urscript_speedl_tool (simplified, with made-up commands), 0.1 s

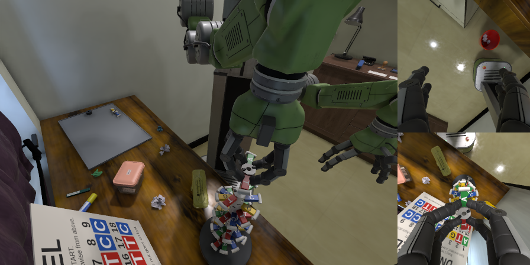R 96 249 210, -1 100 1, 95 1 -31, 5, tips 19 -10 146, 18 12 146, -18 11 146, -18 -11 145. L 480 423 365, 0 100 0, -96 0 27, 126, tips 18 74 147, 18 -74 147, -18 -74 147, -18 74 147. Base. Camera 579, 2 63 78, 100 -3 0

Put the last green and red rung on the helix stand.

right: speedl(in_tool([0.000, 0.000, 0.000, 0.00, 0.00, 0.00]), a=5)
right: rq_move(255)
right: set_thumb([0.000, 0.000, 0.000])
right: set_index([0.000, 0.000, 0.000])
right: set_middle([0.000, 0.000, 0.000])
right: set_ring([0.000, 0.000, 0.000])
left: speedl(in_tool([0.000, 0.000, 0.000, 0.00, 0.00, 0.00]), a=5)
left: rq_move(0)
left: set_thumb([0.000, 0.000, 0.000])
left: set_index([0.000, 0.000, 0.000])
left: set_middle([0.000, 0.000, 0.000])
left: set_ring([0.000, 0.000, 0.000])
set_base([0.000, 0.000, 0.00])
